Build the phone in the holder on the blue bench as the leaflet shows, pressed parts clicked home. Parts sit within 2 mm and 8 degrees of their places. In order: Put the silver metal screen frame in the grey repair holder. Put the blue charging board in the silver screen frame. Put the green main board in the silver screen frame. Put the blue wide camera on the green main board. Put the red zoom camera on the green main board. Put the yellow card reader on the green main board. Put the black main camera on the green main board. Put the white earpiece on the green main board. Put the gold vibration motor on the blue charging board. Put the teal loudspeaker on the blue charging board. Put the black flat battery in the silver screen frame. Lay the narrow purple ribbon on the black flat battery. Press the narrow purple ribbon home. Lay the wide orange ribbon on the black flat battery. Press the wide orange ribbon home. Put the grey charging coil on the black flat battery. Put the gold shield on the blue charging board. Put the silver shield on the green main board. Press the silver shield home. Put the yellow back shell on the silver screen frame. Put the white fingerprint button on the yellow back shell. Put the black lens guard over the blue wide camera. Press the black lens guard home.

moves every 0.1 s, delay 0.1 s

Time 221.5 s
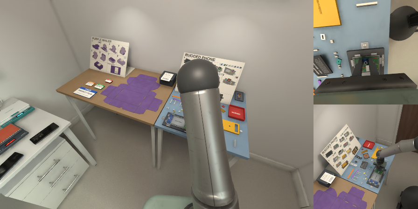C544 R555668375500600500460500408019e526545318

R500488500
R504487503500501500503
R524489515500506500500e504507509
R546492528500512500500e513518522
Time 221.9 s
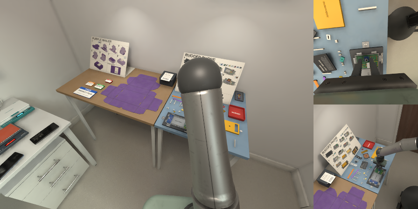C544 R560662378500600500457500410022e527545318

R554496533499515500500e522524528
R554498533500515500500
R553499533501514500500
R552500531500514500500
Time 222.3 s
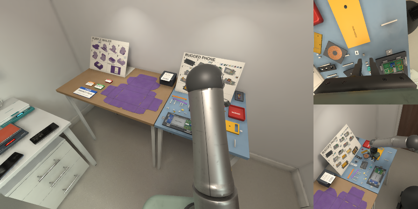C544 R584660393500600499438500422022e538556330

R549500530500513500500
R547501529501512500500
R544501527501512500500
R540501525501511500500
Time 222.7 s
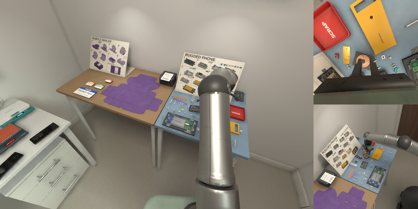C544 R602660405500600499425499434022e548568337

R537501523501510500500
R534501521501509499500
R530503519501508499500
R524504516501507500500
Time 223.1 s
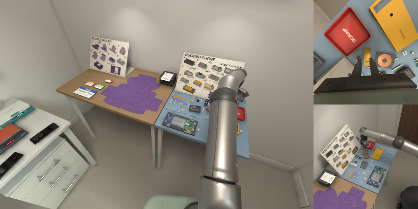C544 R618661415500600499416500446022e564584342

R515503509
hold
R499499501500500500500
hold
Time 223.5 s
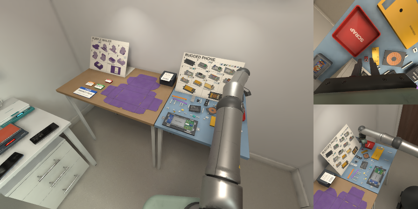C544 R623662418500600500413500450022e574595343

hold
hold
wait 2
R500499500
hold
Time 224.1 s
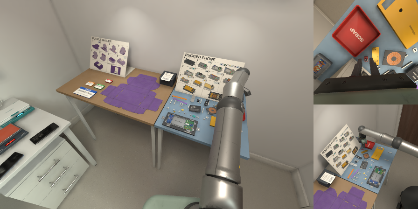C544 R623662418500600500413500451022e575596342

hold
hold
R496511505500501500500
R494520509500502500500
R496521506500502500500
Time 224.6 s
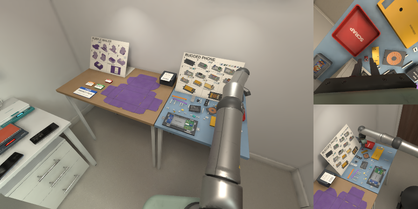C544 R622665420500600500413500451022e575600343

R499515502
R499509501
R500506500
R500503500
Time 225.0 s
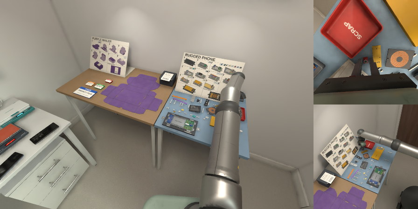C544 R622670420500600500412500453022e576603343

hold
hold
hold
R500500500500500500485
